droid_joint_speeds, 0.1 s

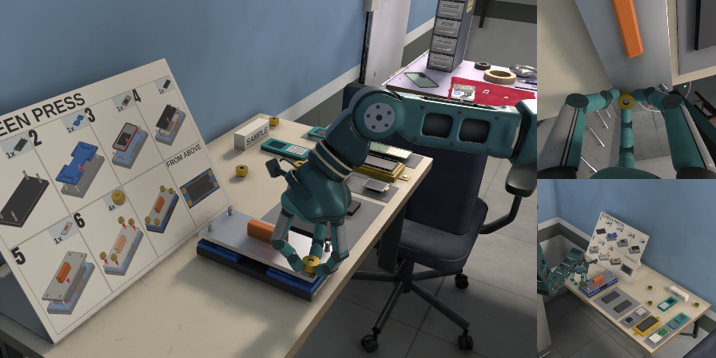R joints -5 10 85 13 -58 160, 500 58 901, -1 1 -100, -93 -37 1, 22, tips 0 -20 151, 17 10 152, -16 9 151. Torso joints 839. Base. Camera 468 688 1392, 14 -86 -49, -98 -18 3

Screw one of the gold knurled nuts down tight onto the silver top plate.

[-0.01, 0.00, 0.00, -0.01, 0.00, 0.01, 0.95, 0.000, 0.000, 0.000, 0.000, 0.000, 0.000, 0.000, 0.000, 0.000, 0.000, 0.000, 0.000, 0.00]
